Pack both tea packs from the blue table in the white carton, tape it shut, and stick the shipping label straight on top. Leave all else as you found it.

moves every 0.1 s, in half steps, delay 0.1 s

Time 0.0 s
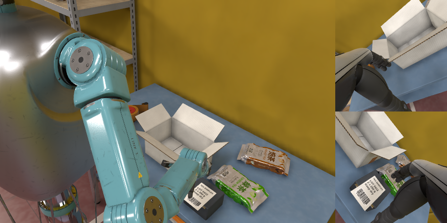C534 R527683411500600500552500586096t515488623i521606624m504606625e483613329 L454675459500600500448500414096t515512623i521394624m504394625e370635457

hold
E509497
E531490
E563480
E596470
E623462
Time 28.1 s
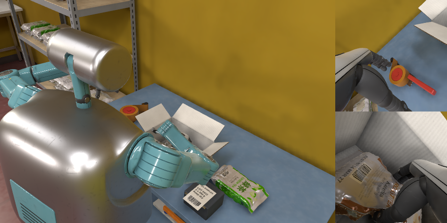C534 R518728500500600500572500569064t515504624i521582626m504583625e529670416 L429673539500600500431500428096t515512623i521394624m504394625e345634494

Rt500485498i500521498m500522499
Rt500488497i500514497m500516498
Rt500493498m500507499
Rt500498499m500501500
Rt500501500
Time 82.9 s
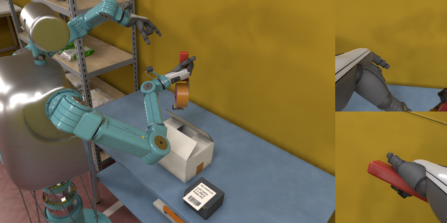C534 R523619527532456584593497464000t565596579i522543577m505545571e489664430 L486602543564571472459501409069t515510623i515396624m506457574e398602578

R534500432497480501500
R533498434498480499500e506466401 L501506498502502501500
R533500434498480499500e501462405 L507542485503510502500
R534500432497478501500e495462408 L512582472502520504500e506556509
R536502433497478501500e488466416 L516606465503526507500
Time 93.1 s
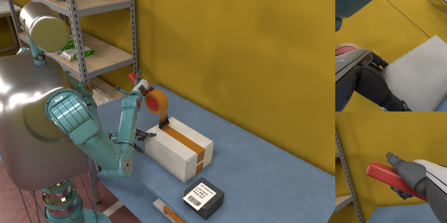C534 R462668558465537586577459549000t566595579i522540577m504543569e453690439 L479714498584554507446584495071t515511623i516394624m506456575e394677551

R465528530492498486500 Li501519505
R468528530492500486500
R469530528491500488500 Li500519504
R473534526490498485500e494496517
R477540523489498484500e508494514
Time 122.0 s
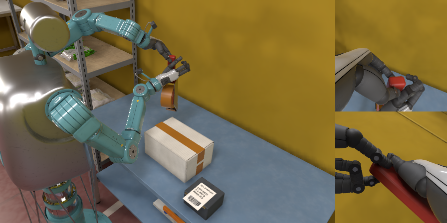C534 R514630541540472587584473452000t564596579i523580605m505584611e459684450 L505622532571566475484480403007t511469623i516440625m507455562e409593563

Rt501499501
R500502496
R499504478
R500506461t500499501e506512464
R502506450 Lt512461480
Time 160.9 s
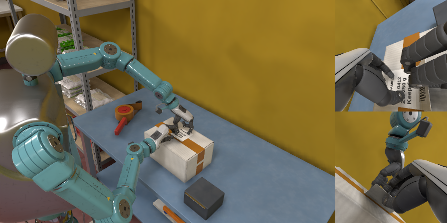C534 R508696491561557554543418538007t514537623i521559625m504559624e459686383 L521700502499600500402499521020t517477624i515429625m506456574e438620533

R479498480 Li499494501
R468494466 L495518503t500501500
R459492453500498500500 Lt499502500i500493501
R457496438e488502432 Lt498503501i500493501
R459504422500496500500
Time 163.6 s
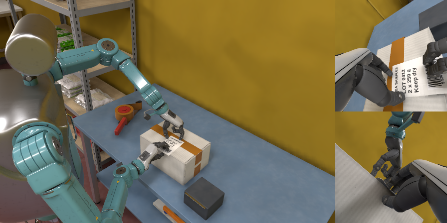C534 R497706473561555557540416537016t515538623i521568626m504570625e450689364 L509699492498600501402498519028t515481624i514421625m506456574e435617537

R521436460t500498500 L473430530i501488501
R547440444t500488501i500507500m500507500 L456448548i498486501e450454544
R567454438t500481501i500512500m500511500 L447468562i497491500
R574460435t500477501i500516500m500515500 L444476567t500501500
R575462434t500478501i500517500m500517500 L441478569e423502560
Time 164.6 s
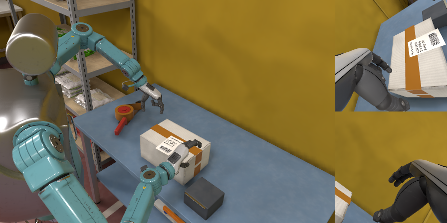C534 R526682443560557556542418539071t515505624i522590626m504591625e463668339 L483680520498600500402498520048t515496625i516411626m506456574e404607559

R544478460500500500500e506474479 L463488542
R516492486m500499500e502492492
hold
hold
hold
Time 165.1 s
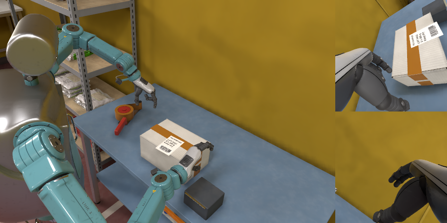C534 R534678436560557556542418539071t515504624i522590626m504590625e465662334 L477678527497600500402497521048t515496625i516411626m506456574e392609563

hold
hold
hold
R500502500
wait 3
R463516521505496495500t500506500i500495500m500494500 L515512483t500495500i500505500
R427530540511494489500t500511500i500490500m500489500 L532526465500498500500t500490500i500510500
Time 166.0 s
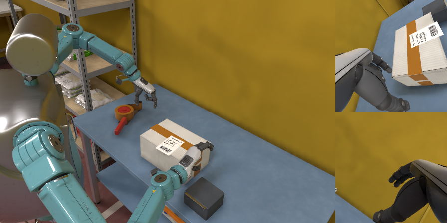C534 R534678436560557556542418539071t515504624i522590626m504590625e465663335 L477678527497600500402497520048t515496625i516411626m506456574e392609563

R409538550514494487500t500512500i500489500m500488500e446570529 L541532457500496500500t500489500i500511500
R411538550514494487500t500511500i500489500m500488500e450560530 L541532457501494498500t500490500i500511500
R409538550514494487500t500510500i500488500m500488500e455552533 L538530459t500491500i500505500
R409538550514494487500t500509500i500492500m500495500 L538532459500496500500t500502500
R411536550514492485500t500502500i500494500m500495500 L538532459500496500500t500497499i500507499m500500499
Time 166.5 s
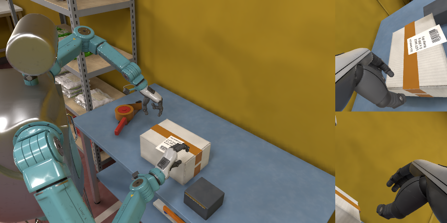C534 R513687448562544565531410531039t515519625i521574626m504573626e453678341 L486686517497600500402497517027t515482625i516425626m506456574e407611559

R413538551514492485500t500503500i500497500 L535532462500496500500t500499500i500502500m500501500
R413540553512492487500t500501500m500499500 L526532474t500496499i500504499
R423542553511492489500t500508499i499494499m500497499 L514532485501498498500t501489498i501509498m500500498
R466546557508494492500t500501500i500499500m500499500 L506530493t500499500i500499500m500499500
R509546558t500501500 L503530497i499496501m500500501
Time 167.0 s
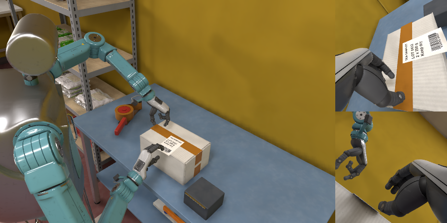C534 R490696462562529573519404522027t515525624i521567626m504568625e445687353 L494694509497600500401497515019t516478624i516431625m506457574e418616553

R530532548501500498500 L502530499t499504501
R530514533500500500500i500501500 L500526500e505510497
R518502517 L500514500
hold
Li500498500
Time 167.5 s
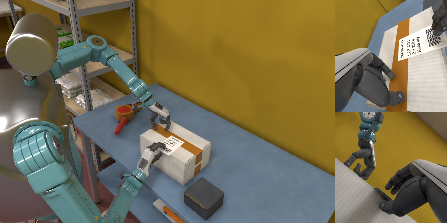C534 R494703473562525575516403519026t515526624i521567626m504567625e449689366 L495700509498600500401498514022t515479624i515429625m507457574e419620552

L498508499
hold
hold
Li500497501
R502500499 Li500496501
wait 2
Li500495501
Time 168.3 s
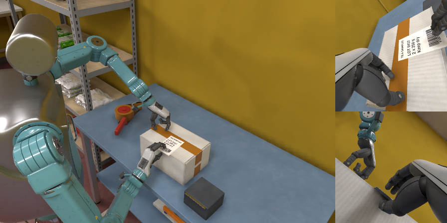C534 R495703473562526574517403520026t515526624i521567626m504567625e449689365 L495700509499600500401499514022t515479624i515429625m507457574e419620552

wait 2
Rt500505500i500495500m500495500
Li500494501
R500500500t500505500i500494500m500494500
Rt500504500i500494500m500494500
Rt500504500i500494500m500494500
R502500501t500504500i500494500m500494500 Li500494500
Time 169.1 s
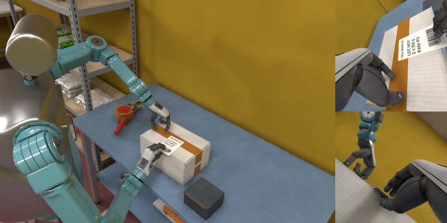C534 R495703473562526574517403520012t515532624i521559626m504559626e449689365 L495700509499600500401499514022t515479624i515428625m507457574e419620552

Rt500505500i500494500m500494500 Li500493500
Rt500505500i500494500m500494500
Rt500505500
Rt500505500i500497499 Li500494501
Rt500503499i499495499m500498499
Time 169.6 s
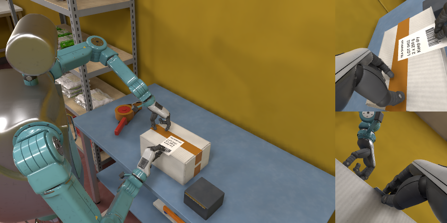C534 R495702473562526574516403520000t515538625i521552626m504552626e449689365 L495700509499600500401499514023t515479624i515427625m507457574e419620552

Rt501510496i499492497m501495497
Rt501516493i499488495m501493496
Rt502518492i499487494
R500502500i498487495m500493497
hold
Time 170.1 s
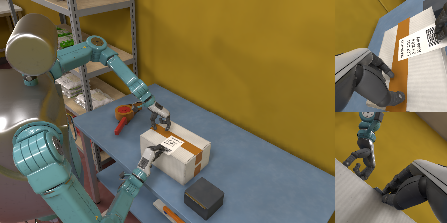C534 R495702473562526574516403520000t516539624i522550625m504551625e449689365 L495700509499600500401499514023t515479624i515427625m507457574e419620552

R500498500
R502492501t502518493 Li499495501
R504486501
R504484501
R504482501 Li500495501
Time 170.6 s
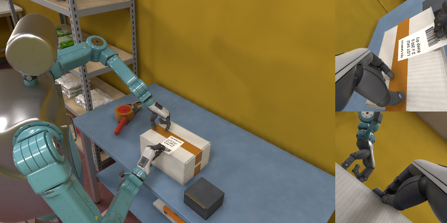C534 R495701473562526574517403520000t515538624i519549625m504549625e449689365 L495700508499600500401499514023t515479624i515427625m507457574e419620552

R505480504
R504486501
hold
hold
hold
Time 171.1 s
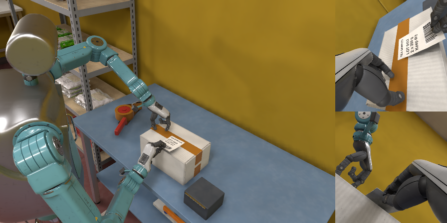C534 R495697473562526574517403520000t515539624i519549625m504549625e450689364 L495700508499600500401499514023t515479624i515427626m507457574e419620552

R506484508489502509500
R513468514479502517500
R513460514476500518500 Li499495501
R513464514479500517500e479508507
R513464514481500517500e512496510
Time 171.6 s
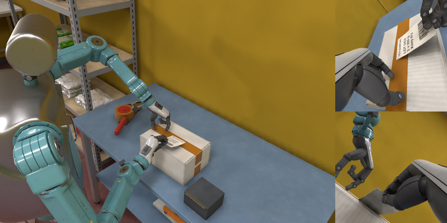C534 R497692475559542569527409532000t515539624i519549625m504549625e445691364 L495700508499600500401499514023t515479624i515427626m507457574e419620552

R514464518480498519500e554478507
R514468518478498519500t503519493i500490496m501496498
R514474516479500517500
R509482511482500514500 Li500495500
R505492505
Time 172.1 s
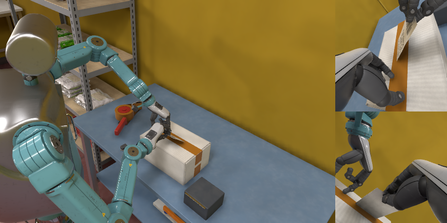C534 R500684479551562560540421547000t515539624i520549625m505550625e458685366 L495700508499600500401499514022t515479624i515427626m507457574e419620552

hold
hold
hold
R506484514503504497500
R511468528506506493500
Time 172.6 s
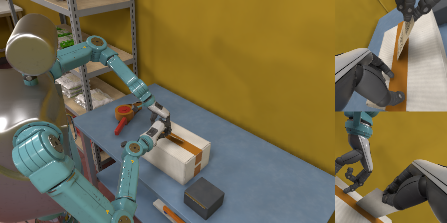C534 R501683480549564559541423549000t515539624i520549625m505550625e461683367 L495700508499600500401499514023t515479624i515427625m507457574e419620552

R518468540508506494500
R523480544507506496500
R526490547505506495500m500495497
R527496545504504495500
R517498530
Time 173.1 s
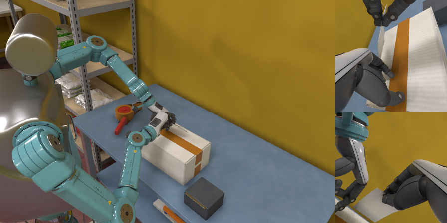C534 R506677490556558559540419543000t515539624i520549625m504550625e461684379 L495700508499600500401499514023t515479624i515427625m507457574e419620552

Li500496501
hold
hold
R491520493
R483536487500498500500e481514480
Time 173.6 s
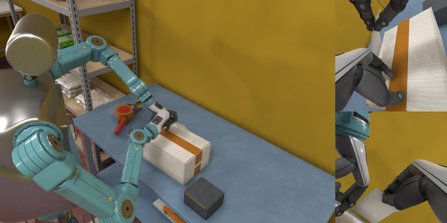C534 R507677493556557559539418542000t515539624i520549625m504550625e461684383 L495700508499600500401499514022t515479624i515427626m507457574e419620552

R480546482e476516475
R482544483502498501500
R482546483
R484546483
R486546484 Li500495500
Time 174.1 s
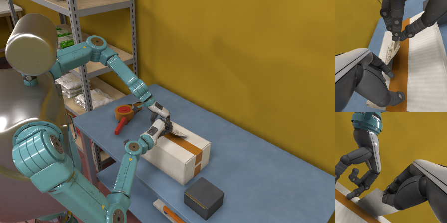C534 R502688488556557561539418542000t515539624i520549625m504550625e454688378 L495700508499600500401499514022t515479624i515427626m507457574e419620552

R488544484 L500506500
R491528489 L507486498
R497512497 L519466493
L543468481i500501500
L559484473i500504500
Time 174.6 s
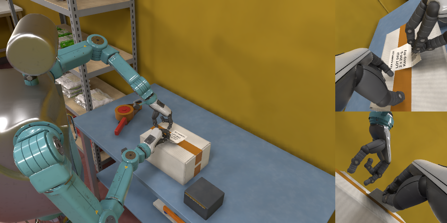C534 R500695486556557561539418542000t515539624i520549625m504550625e448691375 L497696508498600500401498514025t515479624i515423626m507457574e420618552

L569498469
L569502469
L559510473e547510451
L545520479
L526530489
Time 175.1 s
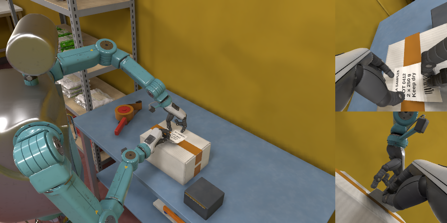C534 R500695486556557560539418542000t515539624i520549625m504550625e448691375 L514696500497600500401497515023t515479624i515427626m507457574e433619540

L509534496
L500522500
L496516501
hold
hold
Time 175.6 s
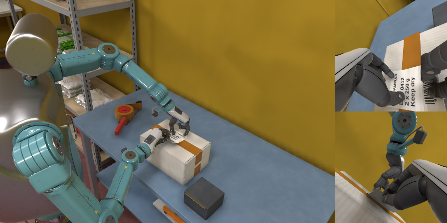C534 R500695486556557561539418542000t515539624i520549625m504550625e448691375 L516700499499600500401499514022t515479624i515428625m507457574e436622537

Rt502510497i500495498m500498499
R500500500t501500500i500501500m500499500 Li500498500
Rt500499500m500501500
Rt500499500i500502501m500502500
Rt500499500i500504501m500503500 Li500498501
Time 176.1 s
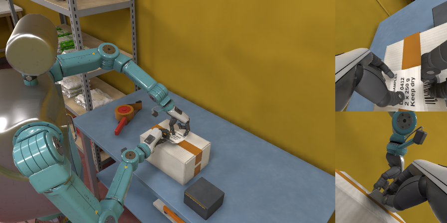C534 R500695486556557561539418542000t514537625i520549625m504550625e448691375 L516700499499600500401499514022t515479624i515428625m507457574e436622537

Rt500498499i500506501m500504500
Rt501492499i500515500m500510500
Rt501485499i500519501m500515500 Li500497501
Rt501482499i501518500m500514500
Rt501485499i501509499
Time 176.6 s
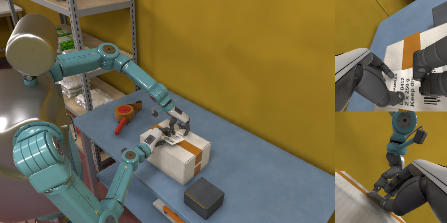C534 R500695486556557560539418542023t514526624i520564626m504564625e448691375 L516700499499600500401499514022t515479624i515428625m507457574e436622537

Rt502490499
Rt502493500
Li499495500
Rt501497501
hold
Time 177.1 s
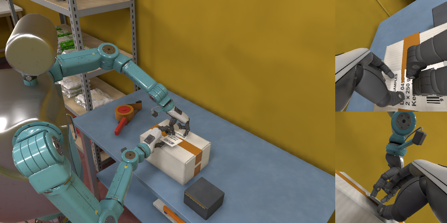C534 R499695486556557561539418542037t515518623i521569625m504570625e448691375 L516700499499600500401499514022t515479624i515428625m507457574e435622537

R501502498t501498501 L497514503
R501498498t501499501
Rt500500502 Li500495501
R500496500
R500494500t499503501
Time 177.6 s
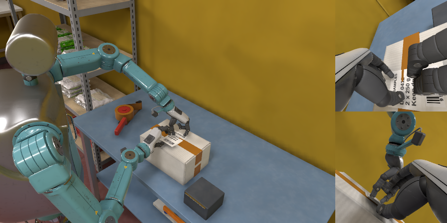C534 R499695485556557560539418542037t516517625i521569625m504570625e448691375 L516700499499600500401499515022t515479624i515428625m507457574e436622537

Rt499504500
Rt499505499
Rt500505499
Lt500501501i499495502
hold
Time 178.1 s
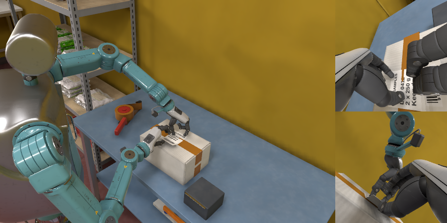C534 R499694485556557561539418542031t515523624i521569625m504570625e448691374 L516700499499600500401499515022t515479624i515428625m507457574e435622537

Li499494501
hold
Lt500500499
R504502501
Lt500500499
Li499493501
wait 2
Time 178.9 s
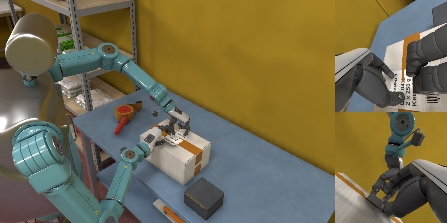C534 R499694485556557561539418542030t516524624i521569625m504570625e448691375 L516700499499600500401499515022t515479624i515428626m507457574e435622537

R499502498
R495502495 Li499492500
R492502492
R494502492
R497500495
Lt500496500i500501500m500500499
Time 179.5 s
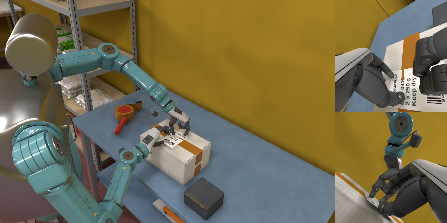C534 R498694484556557561539418542030t516524624i521569625m504570625e447691373 L516700499499600500401499515022t515479624i515427625m507457574e435622537

Lt501490499i501510499m500500497
Lt501483497i502516497
Lt501487497m500500497
R497488489e513492485 Lt499509501i499494501m500500502
R492466469 Lt499515503i498486503
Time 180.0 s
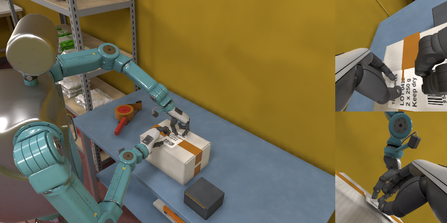C534 R498694483556557561539418542030t516524624i521569625m504570625e447691373 L516700499499600500401499515002t516465622i517439623m507457571e436622537

R502460455 L495504503t499518503i498482503
R509478469 L497506503t499514502i498484502
Lt500504501i499485502
Lt500498500i499488501
hold
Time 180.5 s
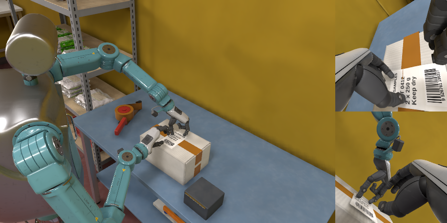C534 R498688476556557561539418542030t516524624i521569625m504570625e451689365 L516700499498600500401498515027t515484625i515428625m507457574e435622537

L502502501500500500500
Lt500498500
Li499497501
Li500500501
Li500502500
R516496481 L499496502i500503500
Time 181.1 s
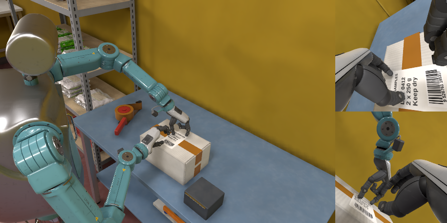C534 R498688477556557561539418542030t516524624i521569625m504570625e450689365 L516699499499600500401499515026t515479625i514420626m507457574e435622537

R541490449 L498484501501498504500i501505499
R562484426 L485476487i501505499
R569482417e529458427 L462484458i501504499
R569482417e526454428 L457506455
R569482417 L474528474
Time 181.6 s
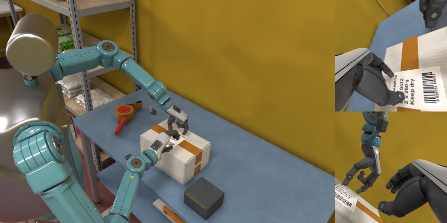C534 R509685463555557561539418542030t516524624i521569625m504570625e455683353 L512696496497600500401497514023t515479625i515426625m507457574e435619538

R569482417 L493534494i500501500
R569482417 L500522500
R569482417500502500500 L498502501
R569484417 L498484501
R555488436 L488474490i500500501
